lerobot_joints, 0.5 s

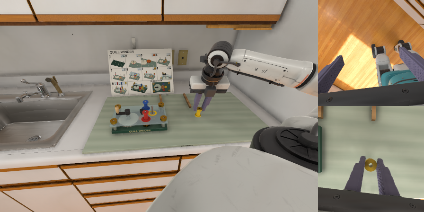R joints 82 115 -71 125 -96 90 63, 281 -555 108, 18 -24 -95, -80 -60 1, 26. L joints 141 48 -105 118 131 -96 68, 319 192 244, 0 0 -100, 0 -100 0, 128. Torso joints 389. Base. Head -51 35. Camera 125 -69 450, 51 -64 -57, -78 -62 0
{"right_j1.pos": 81.9, "right_j2.pos": 114.6, "right_j3.pos": -70.7, "right_j4.pos": 124.7, "right_j5.pos": -96.2, "right_j6.pos": 90.3, "right_j7.pos": 63.1, "right_grip.pos": 20, "left_j1.pos": 141.3, "left_j2.pos": 48.5, "left_j3.pos": -105.0, "left_j4.pos": 118.2, "left_j5.pos": 130.6, "left_j6.pos": -96.3, "left_j7.pos": 67.5, "left_grip.pos": 100, "t1.pos": 388.6, "forward.pos": 0.0, "left.pos": 0.0, "turn_left.pos": 0.0, "pan.pos": -51.4, "tilt.pos": 34.9}

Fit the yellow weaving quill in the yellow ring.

{"right_j1.pos": 80.9, "right_j2.pos": 93.4, "right_j3.pos": -61.7, "right_j4.pos": 117.8, "right_j5.pos": -95.6, "right_j6.pos": 97.3, "right_j7.pos": 57.4, "right_grip.pos": 0, "left_j1.pos": 141.3, "left_j2.pos": 48.5, "left_j3.pos": -105.0, "left_j4.pos": 118.2, "left_j5.pos": 130.6, "left_j6.pos": -96.3, "left_j7.pos": 67.5, "left_grip.pos": 100, "t1.pos": 388.6, "forward.pos": 0.0, "left.pos": 0.0, "turn_left.pos": 0.0, "pan.pos": -51.4, "tilt.pos": 34.9}
